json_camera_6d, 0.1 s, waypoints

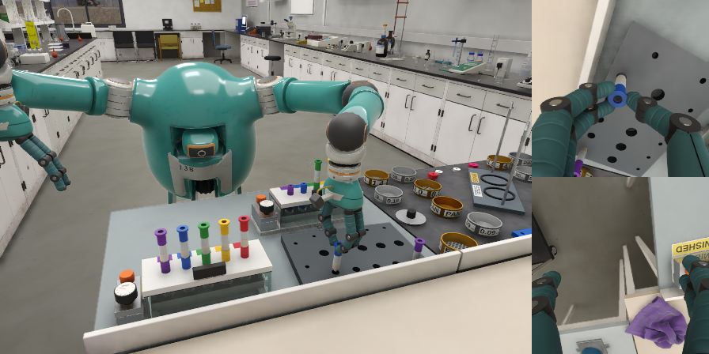R -457 12 668, 0 91 41, 99 -6 14, 126, tips 0 -75 146, 12 74 147, -12 74 147. L 150 135 744, 1 93 38, -58 -30 76, 10, tips 0 14 145, 12 -13 146, -12 -13 147. Camera 527, 1 -91 -41
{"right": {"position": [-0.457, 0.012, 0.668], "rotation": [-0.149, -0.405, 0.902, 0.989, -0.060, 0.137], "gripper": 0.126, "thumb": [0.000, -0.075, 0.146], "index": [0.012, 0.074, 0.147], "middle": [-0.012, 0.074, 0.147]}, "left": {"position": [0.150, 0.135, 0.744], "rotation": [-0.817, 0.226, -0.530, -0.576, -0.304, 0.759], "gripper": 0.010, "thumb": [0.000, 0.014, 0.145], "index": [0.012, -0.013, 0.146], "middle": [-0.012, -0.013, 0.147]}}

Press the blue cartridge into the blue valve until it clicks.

{"right": {"position": [-0.456, 0.012, 0.668], "rotation": [-0.149, -0.411, 0.900, 0.989, -0.057, 0.137], "gripper": 0.126, "thumb": [0.000, -0.075, 0.146], "index": [0.012, 0.074, 0.147], "middle": [-0.012, 0.074, 0.147]}, "left": {"position": [0.137, 0.072, 0.793], "rotation": [-0.818, 0.227, -0.529, -0.576, -0.305, 0.759], "gripper": 0.000, "thumb": [0.000, 0.005, 0.142], "index": [0.012, -0.007, 0.144], "middle": [-0.012, -0.007, 0.144]}}
